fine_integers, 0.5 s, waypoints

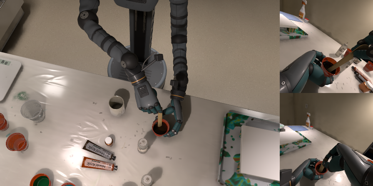R 572 228 916, 6 48 -88, 89 38 26, 0, tips 15 41 124, 17 53 125, 6 45 63, -10 43 56, -22 41 51. L 601 253 793, 69 -57 -44, -64 -77 0, 53, tips 15 -13 124, 21 -82 125, 4 -79 126, -12 -76 122, -28 -78 110. Camera 937 224 1798, -42 -9 -90, -24 97 2
57175,22830,91593,-15072,-24269,-6623,0,1514,4116,12389,1661,5275,12530,645,4476,6290,-1001,4319,5584,-2164,4137,5126,60135,25290,79256,22545,-8169,14076,5299,1548,-1273,12421,2082,-8202,12505,417,-7941,12553,-1231,-7567,12164,-2754,-7760,10959

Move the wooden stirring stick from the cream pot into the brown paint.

57296,22732,87673,-15054,-24282,-6724,46,1707,5202,11996,1777,4161,12134,645,4473,6272,-1015,4349,5557,-2124,4135,5130,60138,25293,79212,22536,-8160,14067,3825,1549,-2280,12327,2112,-7523,12507,418,-7578,12499,-1234,-7550,12160,-2747,-7745,10959
